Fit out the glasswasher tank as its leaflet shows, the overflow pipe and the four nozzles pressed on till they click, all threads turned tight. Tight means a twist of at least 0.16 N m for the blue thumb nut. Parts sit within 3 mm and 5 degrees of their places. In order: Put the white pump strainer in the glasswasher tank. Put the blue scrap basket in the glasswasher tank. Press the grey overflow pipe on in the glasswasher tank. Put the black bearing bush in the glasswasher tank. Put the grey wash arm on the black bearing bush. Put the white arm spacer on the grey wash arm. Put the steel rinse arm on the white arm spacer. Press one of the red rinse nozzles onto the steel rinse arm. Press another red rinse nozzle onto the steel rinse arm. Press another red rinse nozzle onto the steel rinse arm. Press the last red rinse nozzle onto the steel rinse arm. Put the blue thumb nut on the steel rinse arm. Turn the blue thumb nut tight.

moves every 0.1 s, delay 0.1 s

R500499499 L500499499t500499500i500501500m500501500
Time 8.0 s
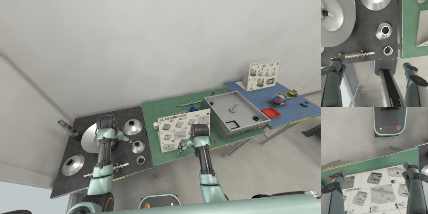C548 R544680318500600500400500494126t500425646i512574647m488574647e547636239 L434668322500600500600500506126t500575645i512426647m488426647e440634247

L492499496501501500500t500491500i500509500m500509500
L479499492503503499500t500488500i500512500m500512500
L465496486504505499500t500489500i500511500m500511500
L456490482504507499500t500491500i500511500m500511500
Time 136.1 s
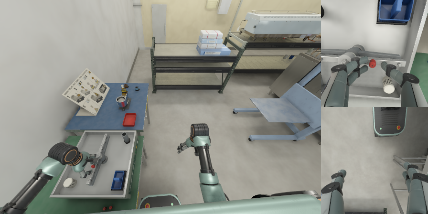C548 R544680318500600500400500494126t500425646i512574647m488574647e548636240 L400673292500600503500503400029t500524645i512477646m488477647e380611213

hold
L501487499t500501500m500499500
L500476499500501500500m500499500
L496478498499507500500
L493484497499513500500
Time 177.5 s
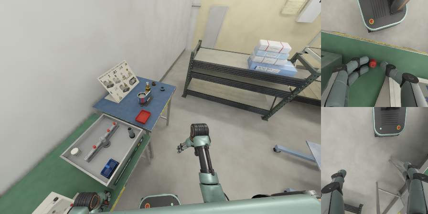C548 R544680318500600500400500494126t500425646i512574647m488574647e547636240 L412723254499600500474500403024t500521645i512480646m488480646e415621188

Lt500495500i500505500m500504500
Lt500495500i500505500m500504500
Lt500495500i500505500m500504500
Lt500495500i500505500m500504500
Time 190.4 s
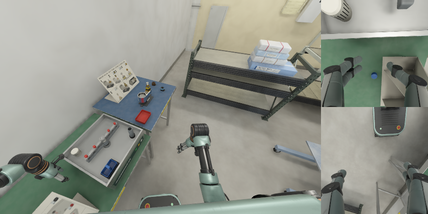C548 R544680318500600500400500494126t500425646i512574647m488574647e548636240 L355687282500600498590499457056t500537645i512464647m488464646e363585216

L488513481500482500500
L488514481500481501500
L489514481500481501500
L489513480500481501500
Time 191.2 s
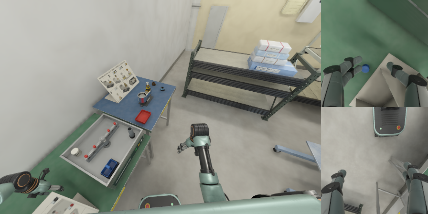C548 R544680318500600500400500494126t500425646i512574647m488574647e548636240 L345699266501600499599499514056t500537645i512464647m488464646e366588211

L491513479500482500500
L492513479500481500500
L493513480500481501500
L495512481500481501500
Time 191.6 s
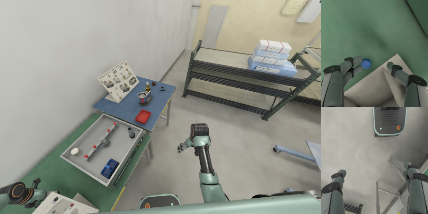C548 R544680318500600500400500494126t500425646i512574647m488574647e548636240 L341705258501600499592499538056t500537645i512464647m488464646e368591209

L497513482500481501500
L498512483500483501500
L500511486501485501500
L501508490501489500500
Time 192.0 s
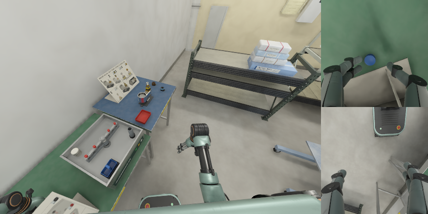C548 R544680318500600500400500494126t500425646i512574647m488574647e548636240 L339711250500600499577500564056t500537645i512464647m488464646e371595206

L501505492500492500500
L501502496
hold
hold
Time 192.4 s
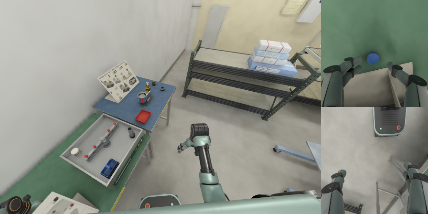C548 R545680318500600500400500494126t500425646i512574647m488574647e548636240 L339714247500600500570500572056t500537645i512464647m488464646e372597205

hold
hold
L500505499t500499500i500501500
L499513498t500492499i500506499m500506500
L499517498t500497500i500503500m500503500
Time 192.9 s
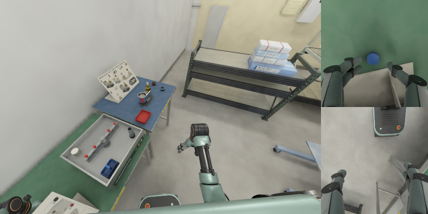C548 R544680318500600500400500494126t500425646i512574647m488574647e548636240 L339716247501600499570500571055t500536645i512464647m488464646e374600206

L500518498t500493499i500506499m500506499
L501514498t500485497i500513498m500513498
L501508499t500497500i500502500m500502500
L501503500t500504501i500497501m500498501
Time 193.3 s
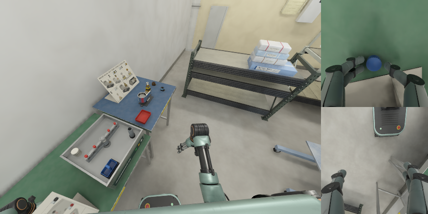C548 R544680318500600500400500494126t500425646i512574647m488574647e548636240 L338723247501600499570500571040t500528644i512471646m488470645e378606209

Lt500509502
hold
hold
Lt500496500i500504500m500504500
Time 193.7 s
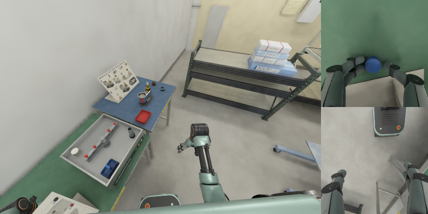C548 R544680318500600500400500494126t500425646i512574647m488574647e548636240 L338724247500600499570500571046t500532645i512469647m488469646e379608210

Lt500488500i500512500m500512500
Li500512500
Lt500489500i500511500m500511500
Lt500495499i500503499m500503499
L501499499t500487495i500508497m500509497
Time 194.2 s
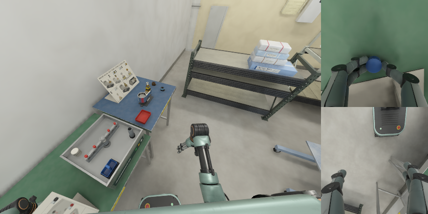C548 R544680318500600500400500494126t500425646i512574647m488574647e548636240 L338724247500600499570500571028t500523646i512478647m488478647e379608210

Lt500480491i500514494m500515494
Li500515494
Lt500479491i500518494m500518494
hold
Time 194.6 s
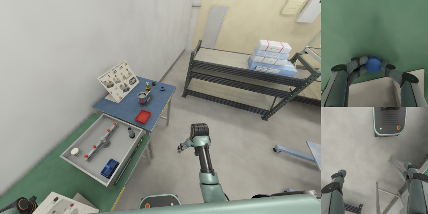C548 R544680318500600500400500494126t500425646i512574647m488574647e548636240 L338724247500600499570500571026t500521645i512478646m488478646e379608210

Lm500518494
Lt500480492
hold
L501497500
L501486502500499500500
L502474506499498500500
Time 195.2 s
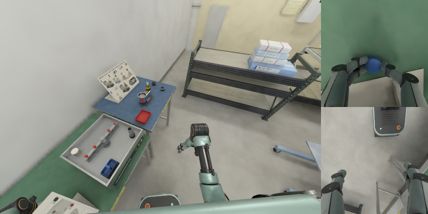C548 R544680318500600500400500494126t500425646i512574647m488574647e548636240 L338722247500600499570500572026t500521645i512479646m488478646e377606209

L507466517499496500500
L512464528499494499500
L514463535498494499500
L515465536498494499500
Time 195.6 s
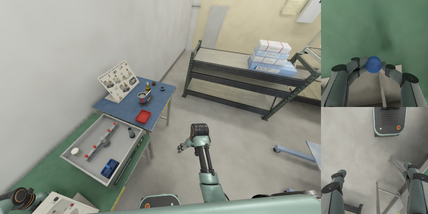C548 R544680318500600500400500494126t500425646i512574647m488574647e548636241 L342709256501600498565501576026t500521645i512479646m488478646e371596208

L516466538499494499500
L517467537499495499500
L517467536499495500500
L518467536500495500500
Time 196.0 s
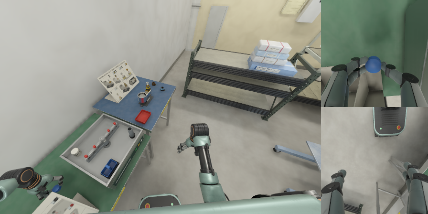C548 R545680318500600500400500494126t500425646i512574647m488574647e548636240 L349693274501600495558503582026t500521645i512479646m488478646e365588214

L520467536500495500500
L521469536500495500500
L523470537500495500500
L525472536501494500500
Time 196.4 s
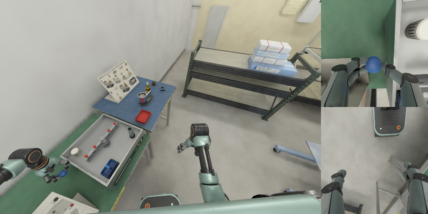C548 R544680318500600500400500494126t500425646i512574647m488574647e548636240 L358680291501600495551503586026t500521645i512479646m488478646e365591220

L526474537502494500500
L527476538502494500500
L529477538501494500500
L530479537501495500500
